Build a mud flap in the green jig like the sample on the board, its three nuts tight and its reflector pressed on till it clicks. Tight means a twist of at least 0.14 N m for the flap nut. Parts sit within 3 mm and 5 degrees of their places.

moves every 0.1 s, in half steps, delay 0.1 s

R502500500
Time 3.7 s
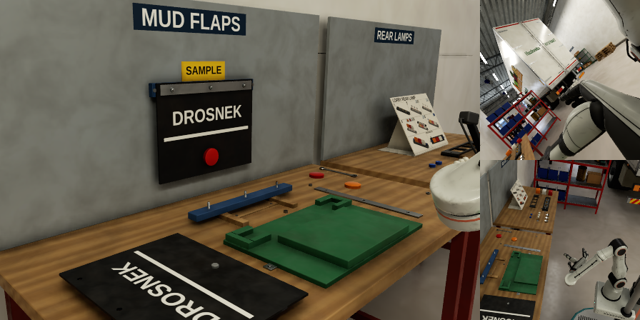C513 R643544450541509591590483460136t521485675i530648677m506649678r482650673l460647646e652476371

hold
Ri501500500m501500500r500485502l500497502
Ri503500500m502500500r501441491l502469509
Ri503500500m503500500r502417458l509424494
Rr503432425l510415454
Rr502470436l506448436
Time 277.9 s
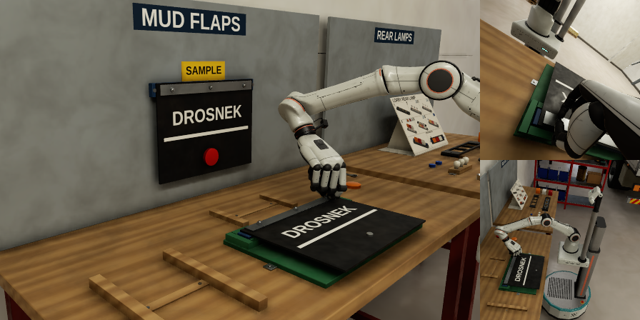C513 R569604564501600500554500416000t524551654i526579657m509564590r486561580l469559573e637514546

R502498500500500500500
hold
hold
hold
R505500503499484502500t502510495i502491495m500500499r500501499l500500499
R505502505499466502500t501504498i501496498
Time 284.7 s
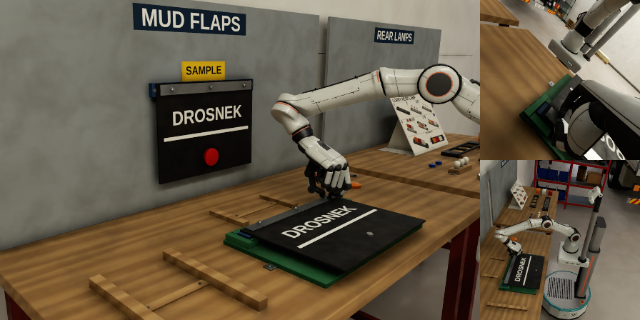C513 R569604565499600499589501455001t523549655i526580657m509564589r486561580l468559573e633516541

R504496499504388499500i499501500m500500501r500499501
R504496501506388499500t500501500i499502500m500500502l501499501
R502498501504388499500m500498506r500497504l501497503
R502496501504390499500i500502500l501498503
R502496501504390499500m500500503r500499503
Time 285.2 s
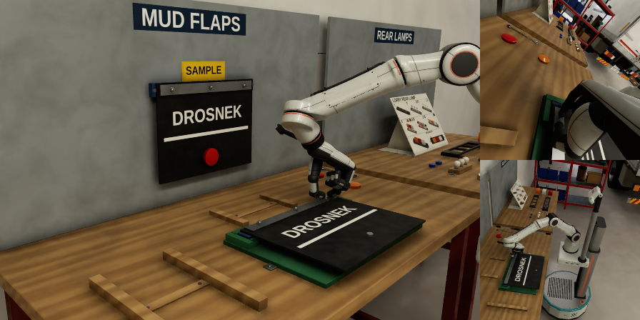C513 R570605566499600499585502553003t523548655i526583656m509563592r486559582l469558574e640501526

R504496499504394501500t500502500m500500501l501501502
R504498499502396501500r500501501
R502498500502398501500m500500501l500500501
R502498501502400501500
R504498501502404501500
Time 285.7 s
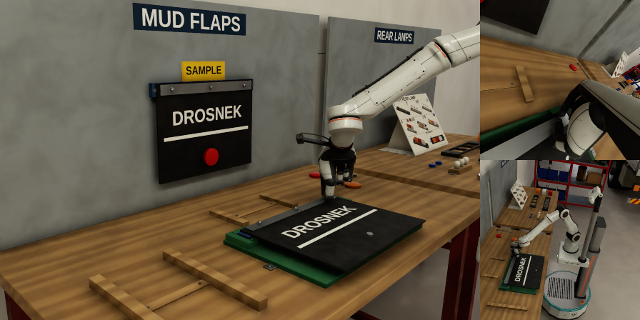C513 R569605566500600499502501600003t524548655i526584656m509562595r486559585l469557577e660484521

R504498501500412502500
R502498501500416502500t499502499
R500498502501438504500
R502498501499472504500i500499500
hold
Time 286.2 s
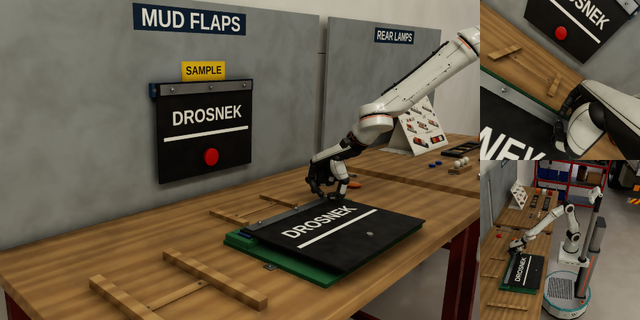C513 R569605566500600500430500572003t524549655i526584656m509562596r486559585l469557578e675477523

hold
Rm500500504r500499504l501499503
R502498501500504500500t501500500i500496500m500500510r500498508l501499507
R502498501500508500500
R502498500500514500500i501495500
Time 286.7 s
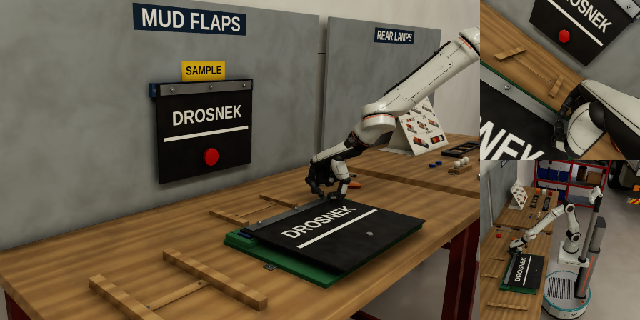C513 R569605567500600500430500572002t524549655i526583656m509562600r486558590l470556581e675477523

R502498500500518500500i500495500
R502498500500522500500t500504498i500497498m500500499l500500499
R502500500500528500500m500500497r500501497l500500497
R504500499500538500500t501506498i501497498m500500496r500500496
R502500500500552500500m500500496r500500496l501500497
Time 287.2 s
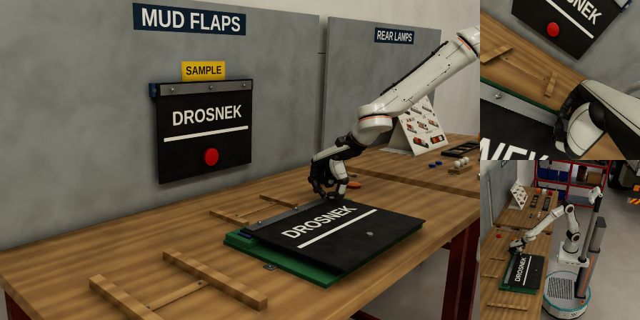C513 R569605567499600500445500584000t524549654i526579656m509562604r486557593l469556583e673478522

R502500500500572500500m500500497r500501497
R502500500500588498500m500500498l501501498
R501502498498596499500t502506498m500500498
R501502498498600499500i500497499m500500498r499501498l500501499
R502502500500602498500t502506498m500500497l500500498
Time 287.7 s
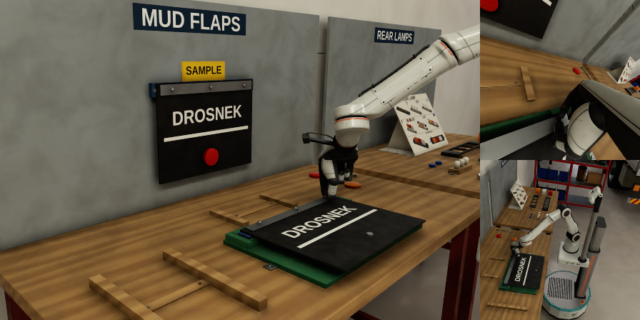C513 R570604566498600500512500599000t523550654i527578656m509562599r486558588l470557579e659485520

R500502500497606497500t502507498i501495498r500501497l500500498
R500502500498606499500t502508497m500500497l500500498
R500502500498608499500i501494497r500501498l500501498
R500504502496610499500t503508496i501493496m500500498r499501498
R500504502496614501500t502509496i501492496m500501498r499501498l501501498
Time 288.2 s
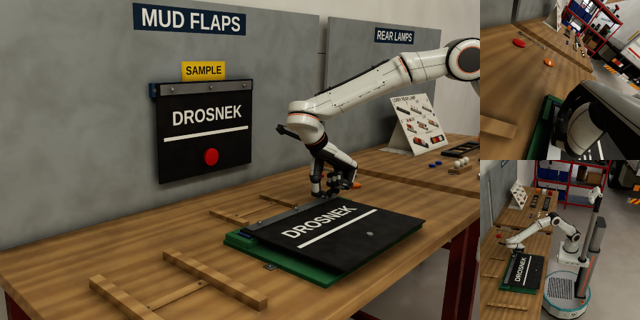C513 R570604565499600501589500545000t524551655i526579657m510562595r486559585l469557577e639503526

R500504502496612501500
R500504502496610501500t503510496i502491495m500501497r500501498l501501498
R499504504496604501500
R499504504497600503500t503511495i502490494m500500497r500501497l500500498
R501502506497592503500
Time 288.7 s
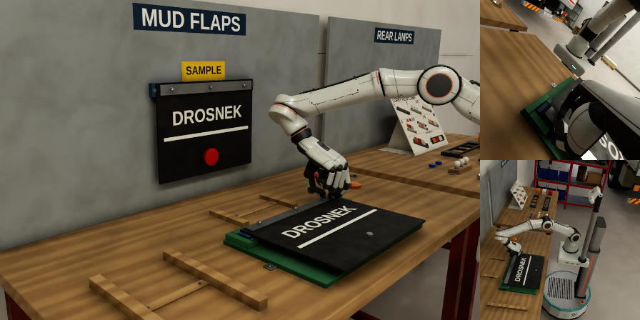C513 R569604564500600501585500447000t524551654i526579657m510564591r486561582l469559574e632517541

R503502505497560503500
R503502505
hold
hold
R502498500500500500500
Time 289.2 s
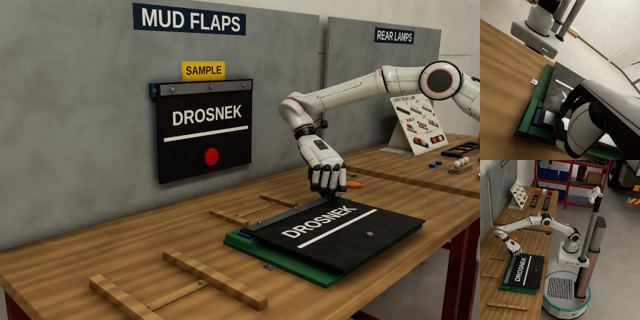C513 R569604564501600500554500416000t524551654i526580657m510563590r486561580l469559573e637514546

hold
hold
hold
R505500503499484502500t502507498i501493497
R505502505499466502500t500502499i500498499
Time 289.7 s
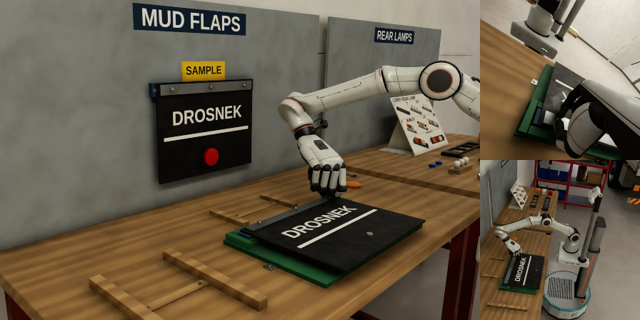C513 R569604564501600500555500416000t524551654i526580657m510563590r486561580l469559573e636514546

R505502505500446502500t500499500i500501500
R505502503502432500500t500498500i500501500
R504502501502424500500t500497500i500502500
R504500499502420500500t500499500
R504498499503430497500
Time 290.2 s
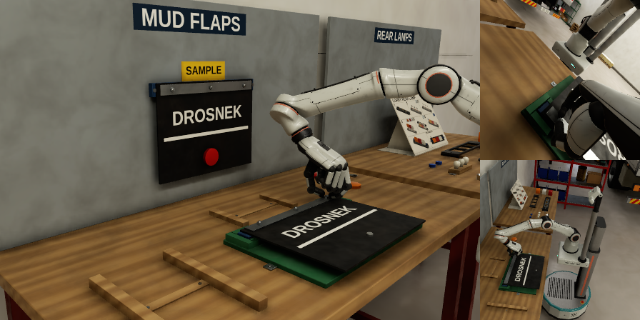C513 R569605565498600499591501459002t524549654i526582657m510563590r486561580l469559573e633516541

R504498499503448497500i500501500m500500501r500500501l500500501
R504500499501472498500i500502500m500499507r500498506l501498505
Rm499499508r500499505l500499505
R504498501502498500500m500499507r500500504l500500504
Rr500500503l501500502
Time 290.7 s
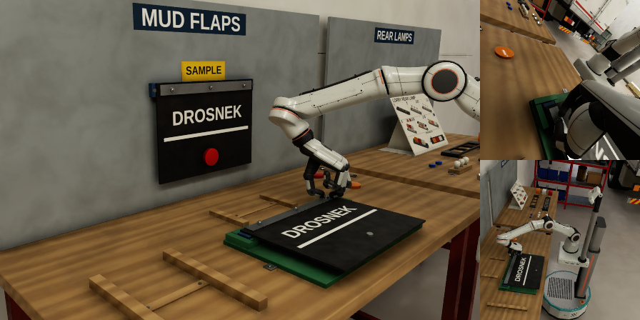C513 R569605565500600500600500491002t524550654i526584657m509562597r486560585l469557577e632514535

R502498500500500500500m500500502r500499502
Rl501499501
Rr500499501l500499501
R504498499m500500502r500499502l500500502
R504498499500496500500r500499502l501500502
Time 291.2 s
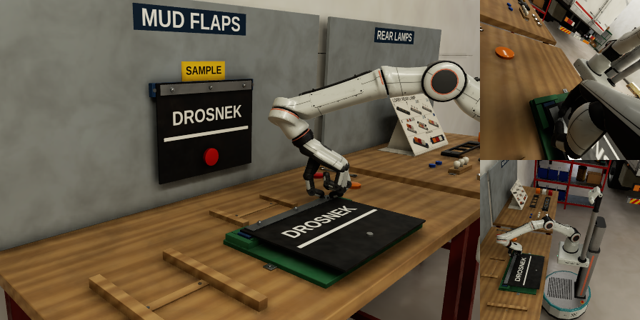C513 R569605565500600500600500491002t524550654i526584657m509562599r486558588l469556580e632514535

R502498500500472500500m500500502r500499502
R502498500500448500500l501499501
R502498500500438500500
R500498502502440501500
R502498500502462501500
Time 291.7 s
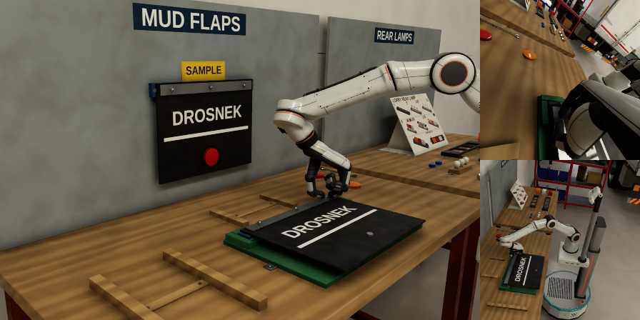C513 R569605565500600499596501528002t524550654i526584656m509562601r486557590l470556582e635509530

R502496500i499499500
R502498501m500500501r500500501l500500501
R502498501500500500500m500500502
Rm500500503r500500502l500500502
hold
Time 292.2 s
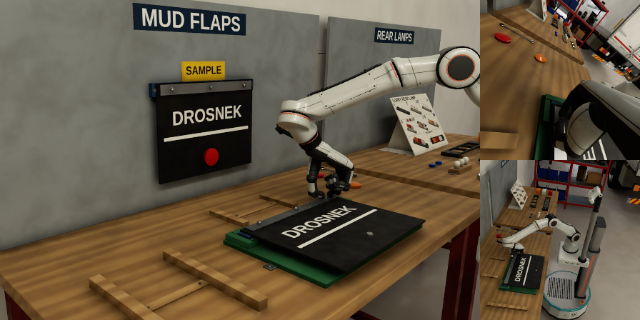C513 R569605565499600500592501539002t524550654i525584657m509562603r486557591l469556583e637505528

R502498500500496500500
R502498500500470500500
R504498501500438500500
R504498501502414501500
R504498501502400501500i500501500
R504498501502396500500
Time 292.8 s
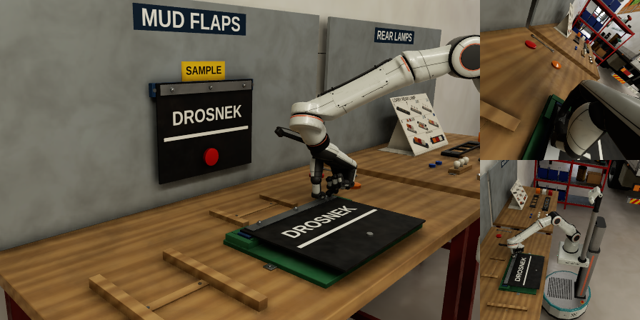C513 R569605566500600499570501572002t524549654i525583656m509562604r486557592l469556584e644497524

R504500501502398500500
R504500501502400501500t500501500
R504498501500400502500
R504498501500402502500i500500501
R504500501501404504500
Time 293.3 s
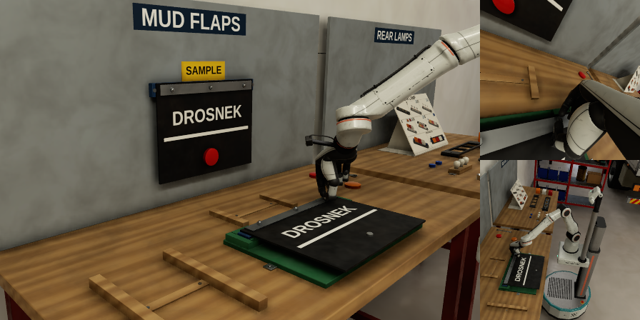C513 R569605566501600499482501598003t525549655i526584656m509562604r486557592l469556584e664482521

R504500501501412504500t499502500
R505498503501446504500i500499500
R505500503
hold
Rt499502499
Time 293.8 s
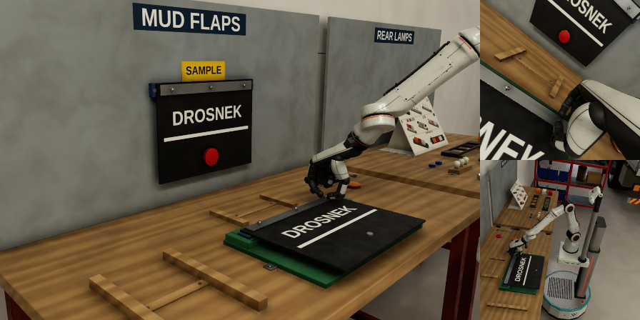C513 R569605566500600500430499571003t525549655i525585657m509562605r486557592l469556584e675477523

Rt499504498i500496498r500500501
Rt500504498m500500499r500500499l501500499
R504500501500504500500i501496498m500500498
R504500501500508500500t500504498i501496498m500500497r500500498l501500498
R502500501500510500500t500505498i501497499r500500498
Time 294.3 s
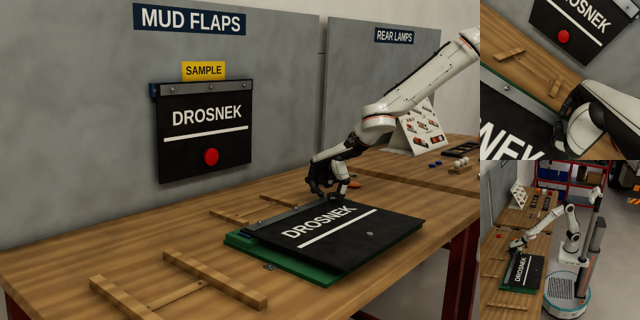C513 R569605566499600500431499572001t525550654i526582656m509562603r486557592l470556583e675477523

R500498502500512500500i500497499m500500498l500501498
R500498502498514500500t500505498i500497499r500501498
R500498502498516500500t500506498i500496499m500500499
R500498502500520500500t501507498m500500499l500500499
R500498500500522500500t501508497i501495498
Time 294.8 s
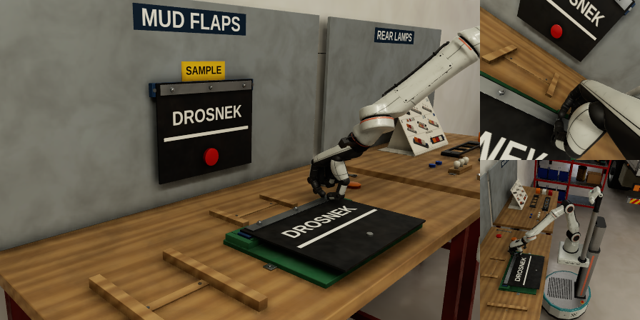C513 R570605566499600500440500580000t525551654i526580655m509562600r486558589l470557581e674478522

R500500500500524500500t501509497m500500499r499500499
R500500502500526500500t501510496i501494497l501500499
R500500502500528498500t502511496i501493497m500500499r500500499
R500500502500530498500t502511495
R500500502500530500500t502512495i502492496m499500499r500501499
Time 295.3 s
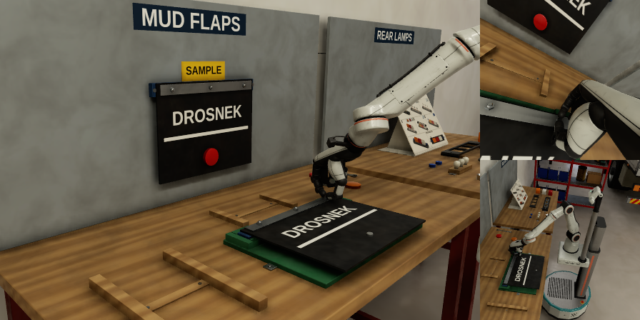C513 R570605566499600500460500591000t524551654i526580655m510562599r486558588l470556580e670479521

R500500500500530500500
R500500500500530500500t502513494i501491495m500500499l500500499
R499500502498530500500
R500500502498530499500t503514494i502490495m500500499r500500499
R500500502500528498500
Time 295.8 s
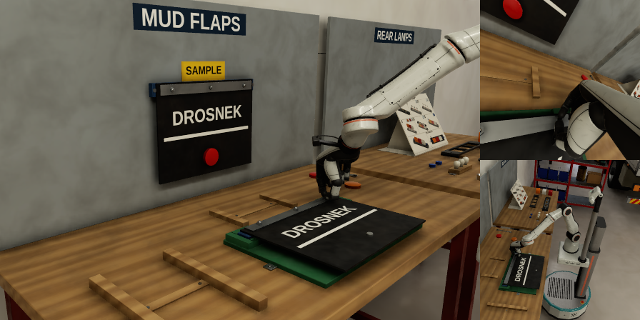C513 R570605566499600500486500599000t524551655i526579656m509562598r486559587l469557579e665482520

R500500502500530500500t503515493i502489494m500501499r500500499l501501499
R499500502500530500500
R499500502500530500500t503516492i502488493m500500499r500501499
R499500502498528500500
R499500502498528500500t504518491i503487492m500500499r500500499l500500499
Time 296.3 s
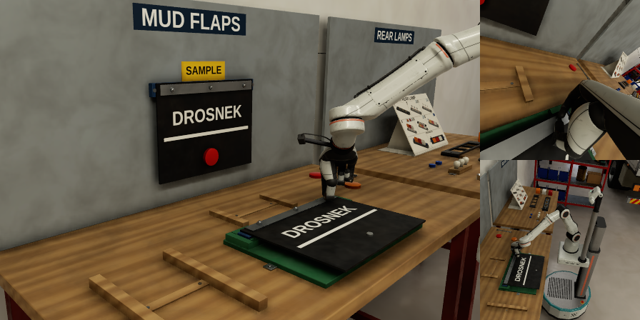C513 R570605566499600500514500599000t524551655i526579656m509562596r486559586l470557578e658485520

R499500502500530500500
R499500502500530498500
R499500502498530499500t504519490i502485491m500500499r499500499
R499500502498530500500
R499500502500530500500t504520490i503484491m500500499l501500499
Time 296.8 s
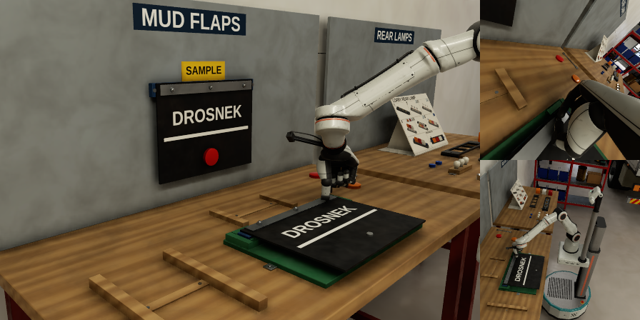C513 R570605565500600500542500591000t524551655i526580656m509562595r486559585l469557577e651491521

R499500502500528500500
R499500504498528500500t504521489i503483490m500500499r500501499
R499500504498530500500t505522488
R499500504500530500500i500482489r500501499l500501499
R501500504500530500500t505523488i494487492m500500499
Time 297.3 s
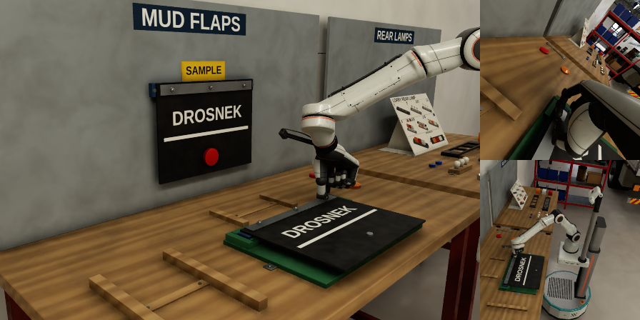C513 R570605565499600500563500578000t523553654i536574654m509562594r486559584l470557576e646495523

R509500504498530500500t505522489i498489494r500501499
R514500499498530500500i502486491
R516500496498530500500t507524487i503485490m500501499r500500499
R513502495498532499500t508526486i504484489l501500499
R513502495498532500500i504483489
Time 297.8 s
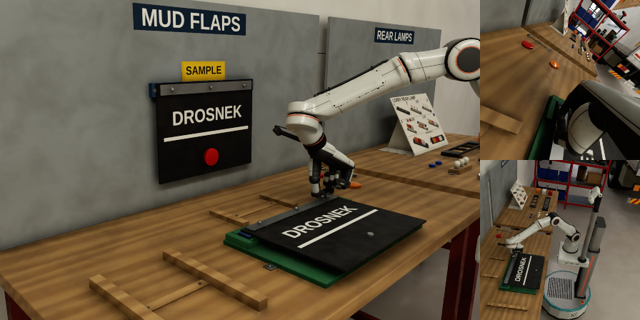C513 R568604566499600500581501559000t520555654i528571654m509563593r486560583l469558575e640501525

R513502493500528500500t508527485i504483488r500500499
R513502493500516500500t508528484i504482487m500500499
R512502491t509530483i505481486r500501499
hold
Ri505480485l500501499
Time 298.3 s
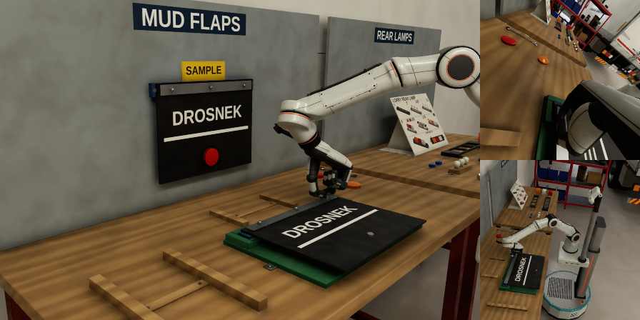C513 R568604567499600501591500543000t520555654i527570654m509563591r486560582l470558574e637505528

R512502491498506500500t509531482i505479485m500500499r499500499
R512502491498520500500t509532481i505479484
R512502489498534500500t509533481i505478484
R510502489500540498500t510534480i505478482r500501499
R510502489498540499500i505477482
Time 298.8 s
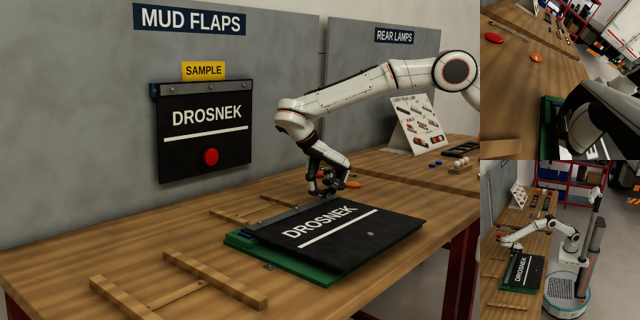C513 R568604567499600500596501527000t520556655i528569655m509563590r485560581l469559573e636507529

R510504489498542500500t510534479i505476481m500501499r500501499l500500499
R510504489498538500500i505476480
R509504487498522500500t510534479
Rr500500499
hold
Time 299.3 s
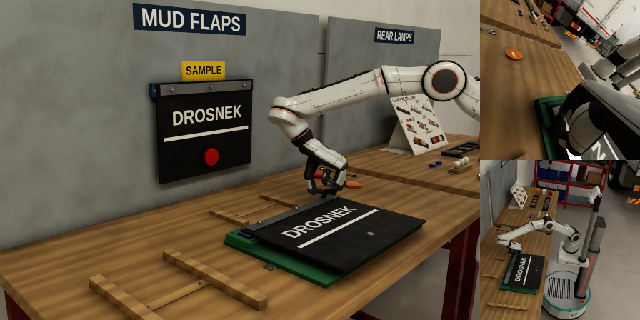C513 R568604567499600500600501498000t519556655i528569655m509564590r486561580l468559572e632513534

hold
R507502486498518500500
R507502486498534500500
R507502486498542500500
R505504486498542500500
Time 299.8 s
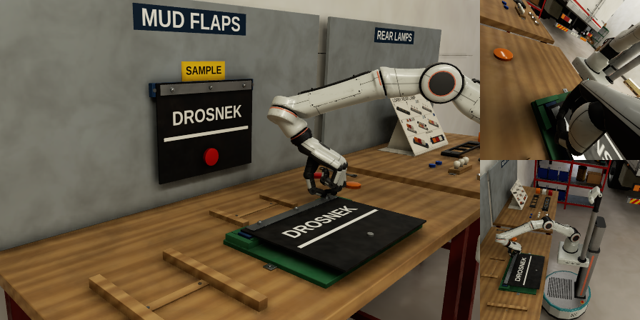C513 R569604567499600500598501483000t519557655i528569655m509564589r486561579l468559572e632515536

R502504485498540500500
R502502485498538500500
R502502483498526500500
hold
hold
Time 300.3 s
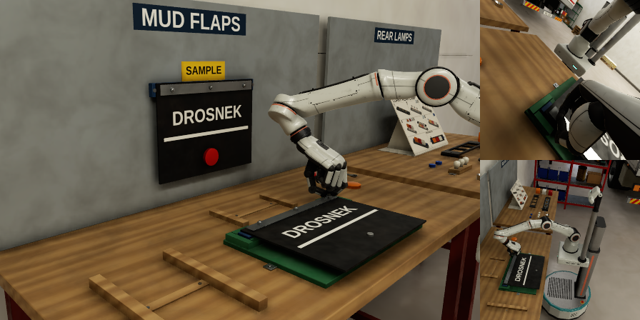C513 R569604567500600501589501454000t519557654i528569655m509564589r486561579l468559572e632518541

hold
R502502483498518500500
R500502484498534500500
R501502485498540500500
R501502485498540500500
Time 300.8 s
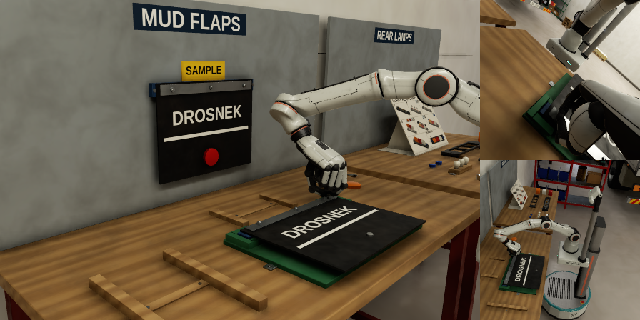C513 R569604567500600501581501441000t518558654i528569655m509564589r486561579l468559572e633518543

R499502486498542500500
R498502484499538502500i505476480
R496502484499524502500
hold
hold
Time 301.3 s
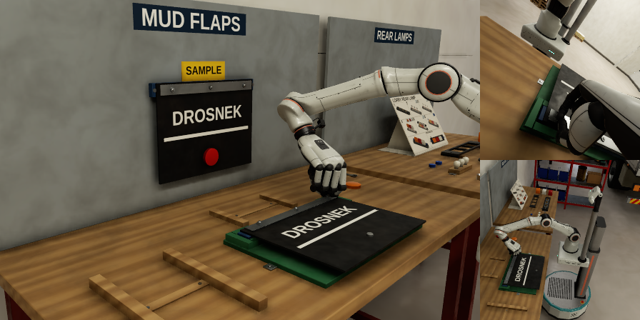C513 R569604567500600501560500420000t518559654i528569655m509564589r486561579l468559572e636515547

R496502484498508500500
R496502484498516500500
hold
hold
hold
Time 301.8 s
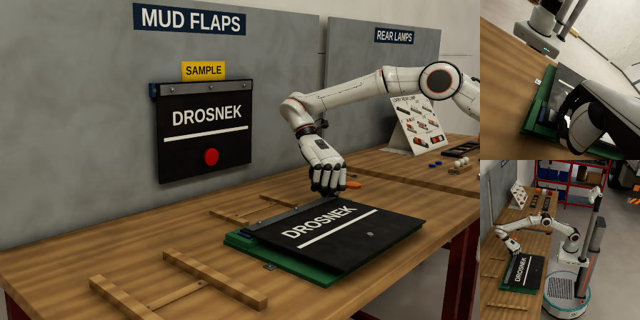C513 R569604567500600500554500416000t518559654i528569655m509564589r486561579l468559572e637514547

R501498498500500500500
hold
hold
hold
R502498500
hold
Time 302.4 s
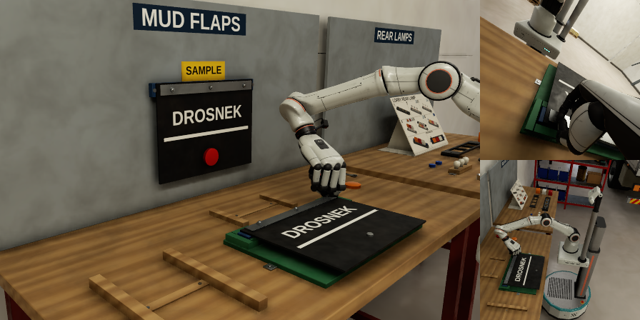C513 R569604567500600500554500416000t517560653i528570655m509564589r486561579l468559572e637514548

hold
Rt512529481i506477481
hold
Rt511528481i506478481
R502498501t511527481i507479481
hold
Rt511526481i508480481
R504498499t511525482i508480482
R503498495t510523483i508482483
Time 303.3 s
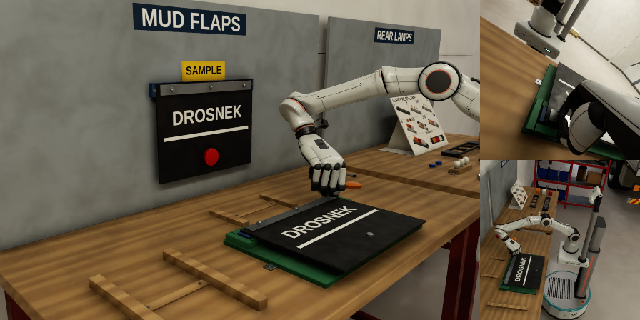C513 R569604568500600500554500416000t517561652i527571654m509564589r486561579l468559572e637515548

R499498488t508512490i504491490m500500503r500499502l501499502
R495500481t505493499i502510500m499498509r500497509l501497508
R495498481t502481503i500522505l500498508
R496496483499502502500t503481505i500523507m499499511r500499505l501499505
Rt502488504i499519507m500500508r500500503l501500502
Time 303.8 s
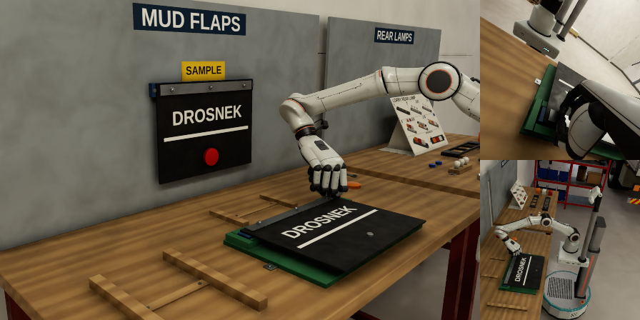C513 R569605566500600500554500416009t520544653i528587656m508562600r486558588l469557580e637514547

Rt503498502i498507503r500500503l501500502
Rt502502501i498499500r500500503l500500502
Rt502503500i499495499r500500503l500500502
Rt501503500r500500503l501500502
Ri500495499r500499502
